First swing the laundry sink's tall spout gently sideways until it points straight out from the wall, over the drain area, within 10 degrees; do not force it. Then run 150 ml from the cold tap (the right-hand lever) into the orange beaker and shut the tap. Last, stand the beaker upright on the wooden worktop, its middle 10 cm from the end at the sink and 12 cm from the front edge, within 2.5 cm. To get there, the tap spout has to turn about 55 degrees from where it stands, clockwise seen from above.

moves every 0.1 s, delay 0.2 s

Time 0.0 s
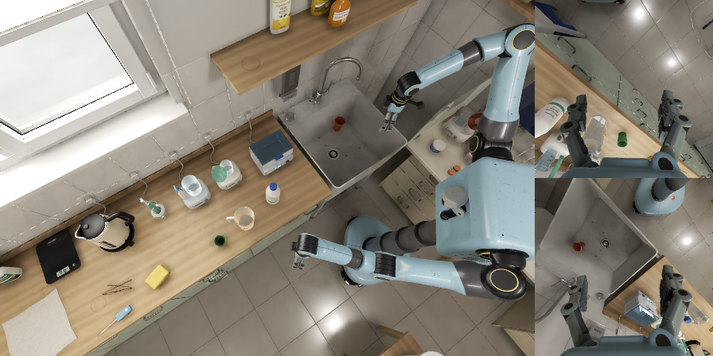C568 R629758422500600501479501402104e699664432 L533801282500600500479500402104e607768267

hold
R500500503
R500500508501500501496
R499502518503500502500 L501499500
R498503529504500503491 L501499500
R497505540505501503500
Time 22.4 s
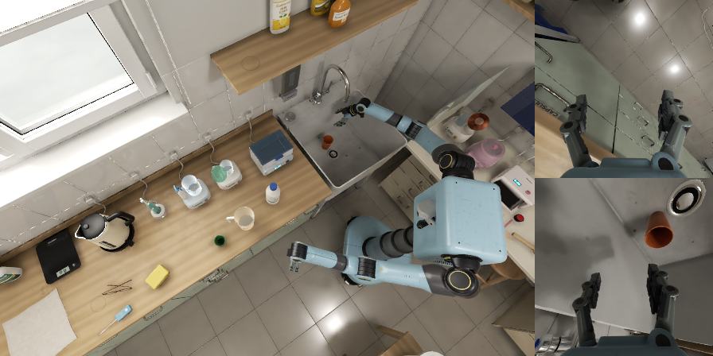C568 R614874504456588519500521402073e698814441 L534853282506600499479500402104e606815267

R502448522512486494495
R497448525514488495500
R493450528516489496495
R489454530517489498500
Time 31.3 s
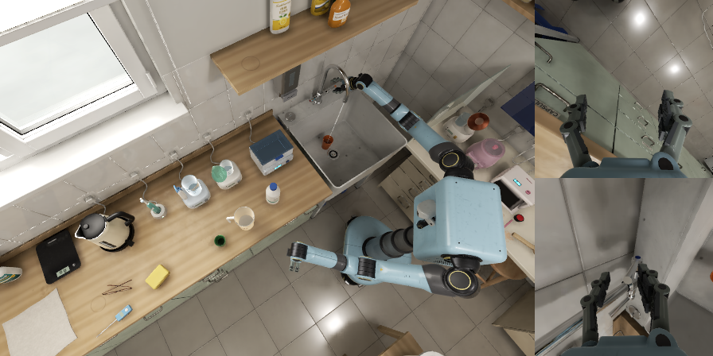C568 R601830531452571552548571448046e684801446 L534853282506600499479500402104e606815267

hold
hold
R501500500501500500500
hold
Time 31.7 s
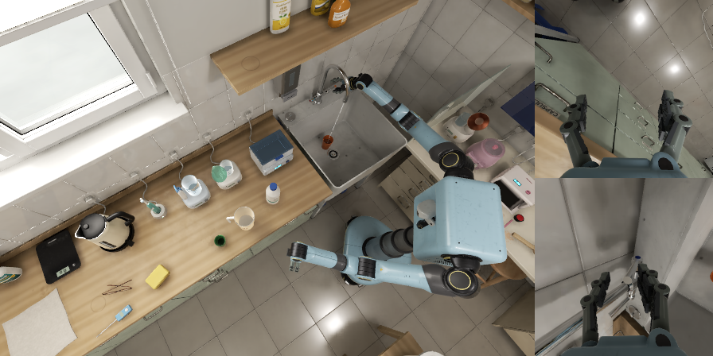C568 R601830531452571552548571448046e684801446 L534853282506600499479500402104e606815267

hold
hold
R500499499
hold
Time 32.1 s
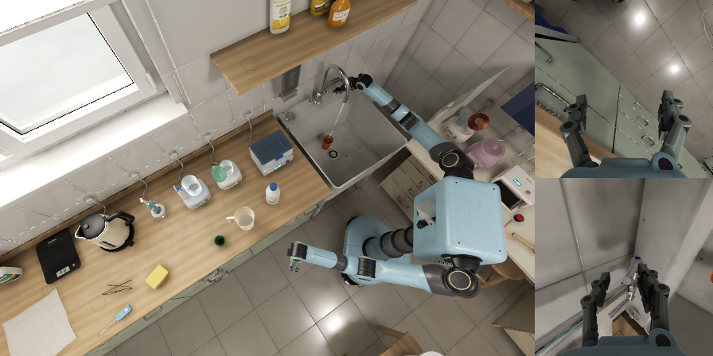C568 R601830531452570552548571448046e685801446 L534853282506600499479500402104e606815267

hold
hold
R500499500
hold
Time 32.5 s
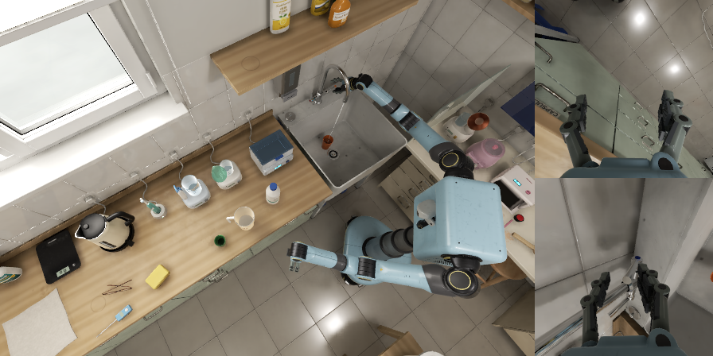C568 R601830531452570552548571448046e685801446 L534853282506600499479500402104e606815267

R499498501
R494493510
R487488520
R484488523
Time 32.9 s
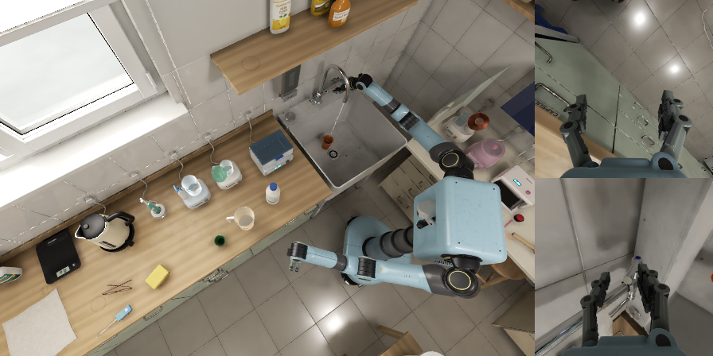C568 R601829531452570552548571448046e684801446 L534853282506600499479500402104e606815267

R485491520
R491495512
R496496505
R501495500
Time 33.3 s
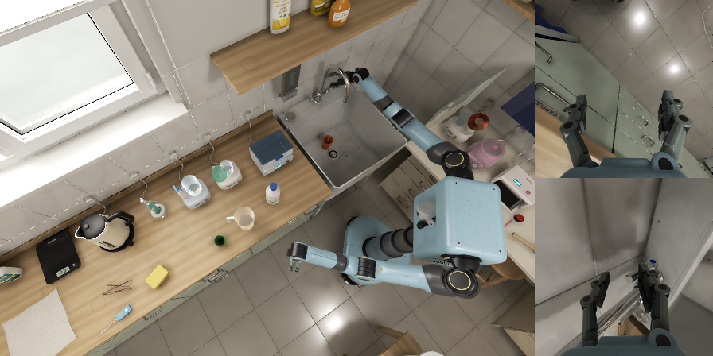C568 R597827539453572551548570447048e669792445 L534853282506600499479500402104e606815267

R504493494
R504494493
hold
hold
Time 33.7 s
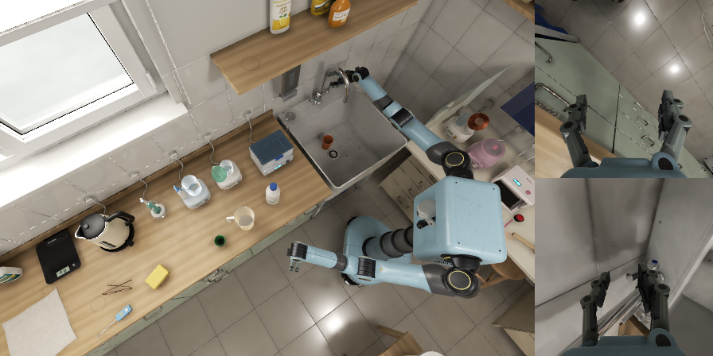C568 R597825538453571552548570447046e671794445 L534853282506600499479500402104e606815267

R500500500
R501500500
R503496498
R505490494
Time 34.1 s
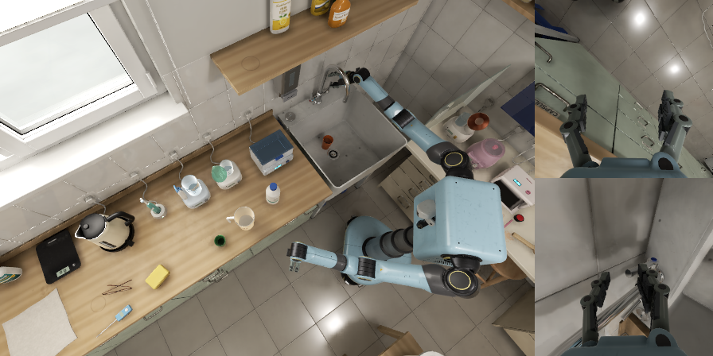C568 R597825537452571552548571448046e673796445 L534853282506600499479500402104e606815267

R507490489496501500505
R508498483489503500500
R508507479483505500507
R508512478481506501500
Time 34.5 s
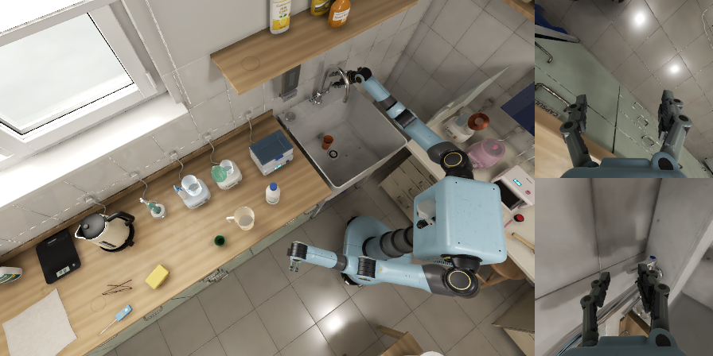C568 R599822535452571552547570447049e677796446 L534853282506600499479500402104e606815267

R509516478480507501505
R511518477480507502500
R512521477481508502505
R513523477481509503500
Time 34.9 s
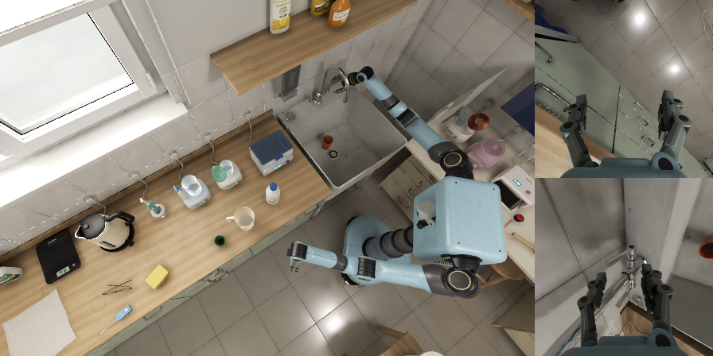C568 R602826527455581537541556428061e679796447 L534853282506600499479500402104e606815267

R513527477481509503505
R512530477482510504500
R510534476483511505505
R508537475484512505500
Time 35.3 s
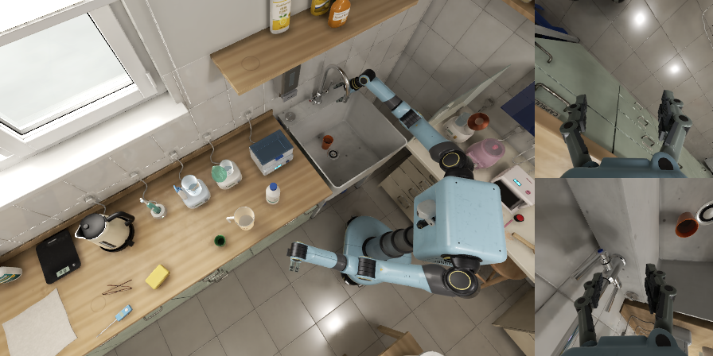C568 R606835517454586521529537412071e685798448 L534853282506600499479500402104e606815267

R505541474485513505506
R502545475486514504500
R499549478488516504505
R497550481490517503500
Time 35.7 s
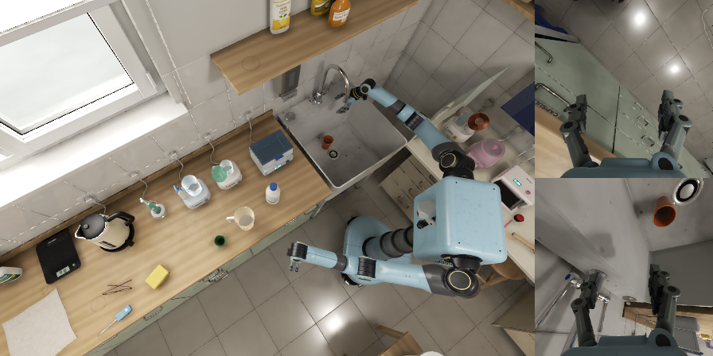C568 R609850508451586511511518402082e695803447 L534853282506600499479500402104e606815267

R496550485492519502504
R496549488494519501500
R496548490496520501504
R496546491497520500500
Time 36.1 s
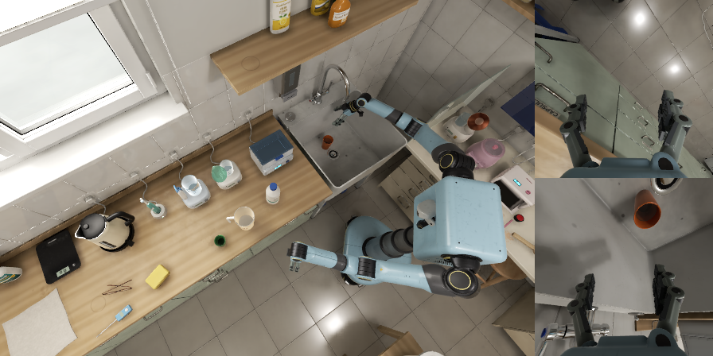C568 R608870500449585510486504401091e696812442 L534853282506600499479500402104e606815267

R495544491498520498504
R494543490498520498500
R494541488499520497504
R494540486500519497500
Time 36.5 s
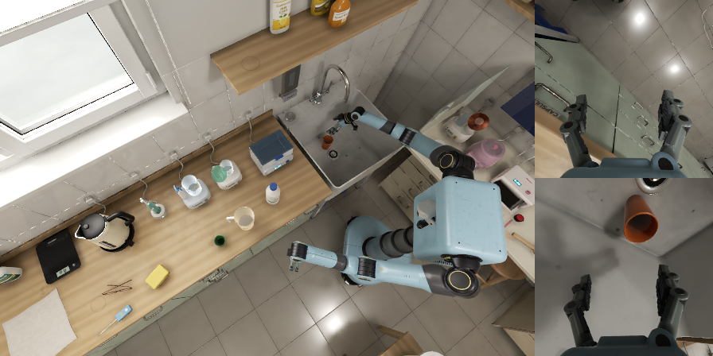C568 R607890497453586519460499409099e691822434 L534853282506600499479500402104e606815267

R494533486500516497500
R495523489500512498500
R497511494501507499500
R500504498
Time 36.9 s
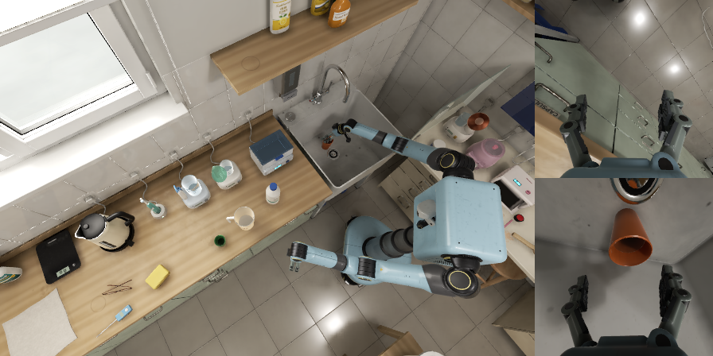C568 R604906491462588529438499422103e681828425 L534853282506600499479500402104e606815267

hold
hold
R500500500
hold
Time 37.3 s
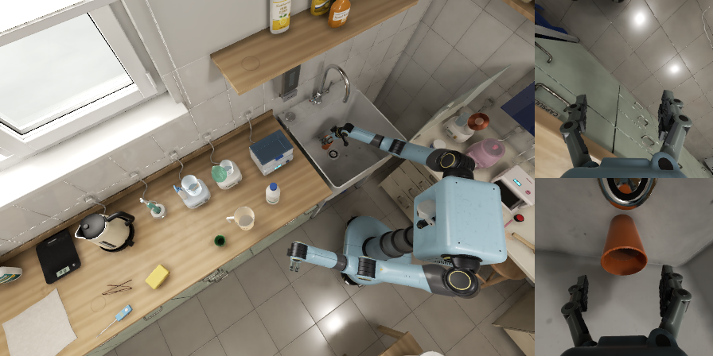C568 R604910490465588532433500426103e679829423 L534853282506600499479500402104e606815267

hold
R501503499
R502507499
R502514498
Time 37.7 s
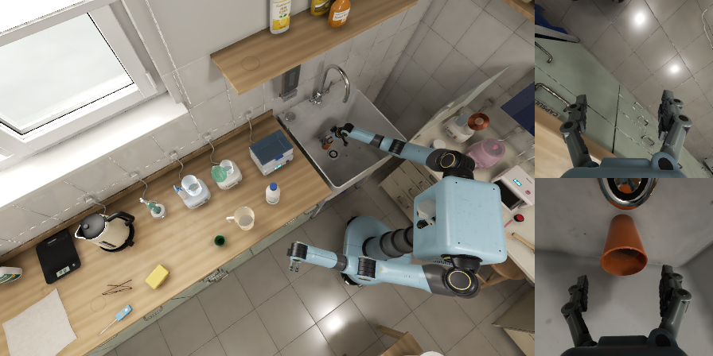C568 R603910490465588532433500426103e679829423 L534853282506600499479500402104e606815267

R502519497
R503523496499500500500
R503523496
R502517498
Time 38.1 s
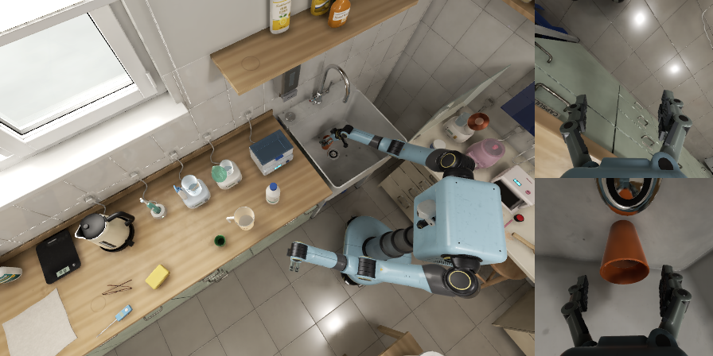C568 R604915489465588532433500426103e676829422 L534853282506600499479500402104e606815267

R502511498
R501505499
hold
hold
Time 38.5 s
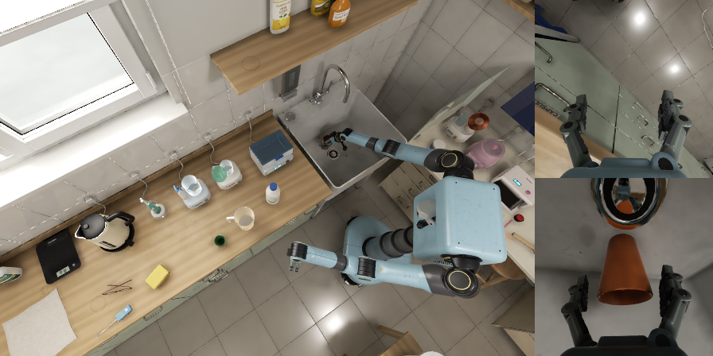C568 R605923488465588531433499426103e668827421 L534853282506600499479500402104e606815267

R501499500500500500460
hold
hold
hold
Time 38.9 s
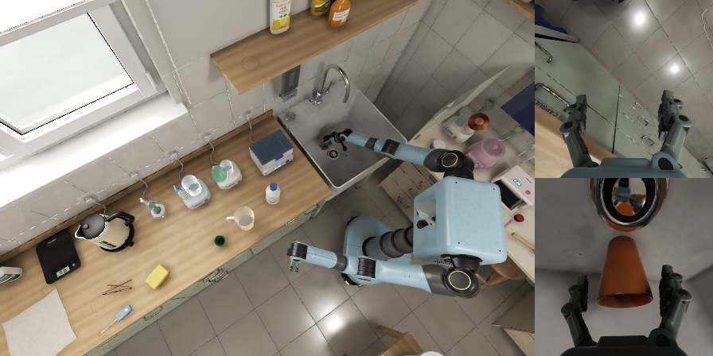C568 R605923488465588531433499426103e667826420 L534853282506600499479500402104e606815267

hold
hold
hold
hold
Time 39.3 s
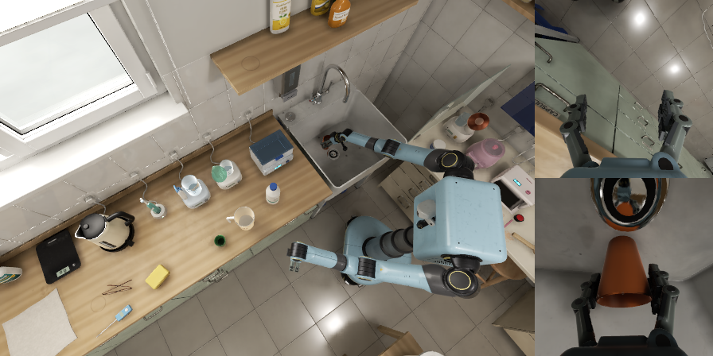C568 R606923488465588531433500426073e668826420 L534853282506600499479500402104e606815267

hold
hold
R500494500500500500500
R499487499
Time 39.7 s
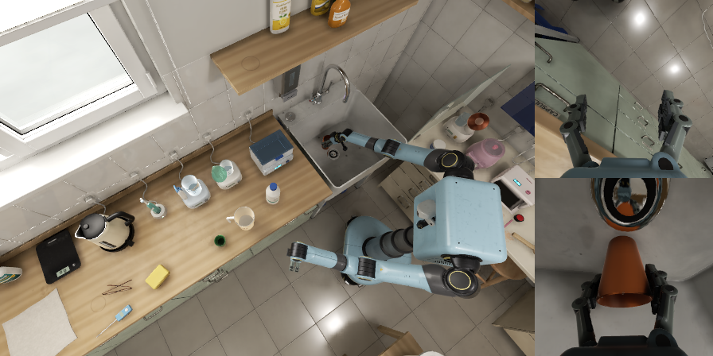C568 R606923488465588531433500426068e668826420 L534853282506600499479500402104e606815267

R495475497500499500500
R490465491500497500500
R484456485500496501500
R481452481500495501500
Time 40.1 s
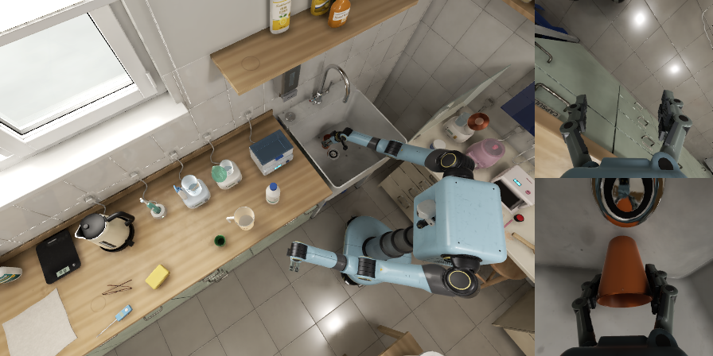C568 R605918487466589531433500426068e674830421 L534853282506600499479500402104e606815267

R481450477500495500500
R483450475500495500500
R486450473500495500500
R487450471500496500500
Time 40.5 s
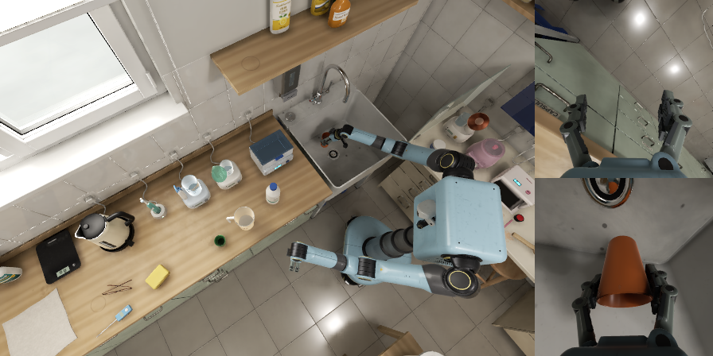C568 R597900480463588529438500422068e683832422 L534853282506600499479500402104e606815267

R488451470500496500500
R488451469500496500500
R489452468499496501500
R490452467499496501500
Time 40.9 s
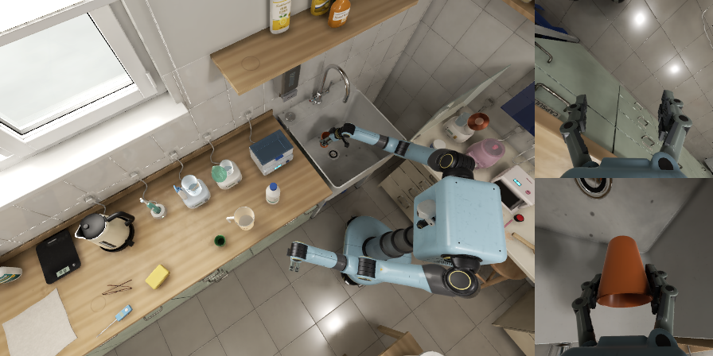C568 R592881468462588527442501418068e687832423 L534853282506600499479500402104e606815267

R490453466500495500500
R489454464500495500500
R487455463499494500500
R486456462499493500500
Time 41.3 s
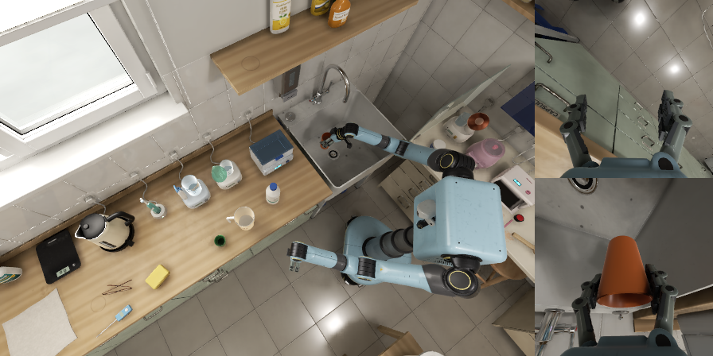C568 R588862455460588525447500415068e684832422 L534853282506600499479500402104e606815267

R484458460500491500500
R483461458500490500500
R480465455500489500500
R478470453500488500500
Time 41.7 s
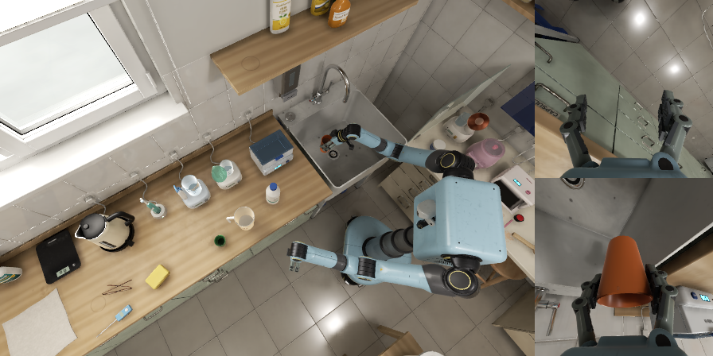C568 R582845440458588521456500410068e674832417 L534853282506600499479500402104e606815267

R475475451500486501500
R474481450500486501500
R472487450500486500500
R472492449500487500500
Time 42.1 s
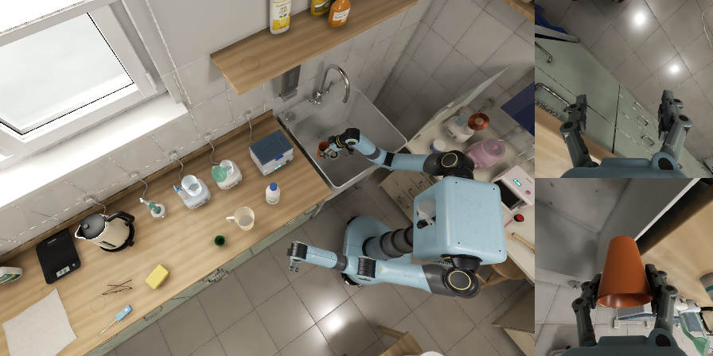C568 R573833422455588514471500404068e659832403 L534853282506600499479500402104e606815267

R472497449499487500500
R472501449499488501500
R473504450500488501500
R476508453500490501500
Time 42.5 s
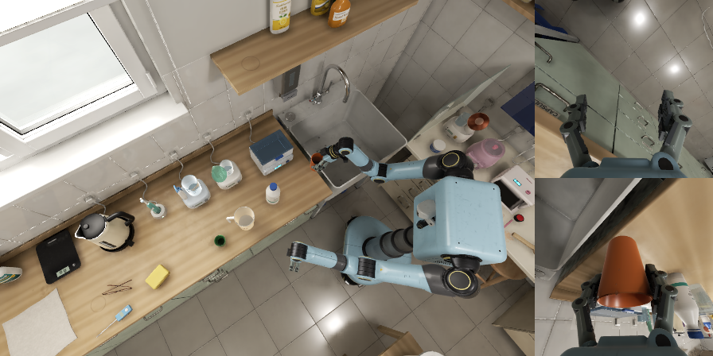C568 R561830401454589505489500401068e646830385 L534853282506600499479500402104e606815267

R484516467500493501500
R493522484
R499521496
R501514500
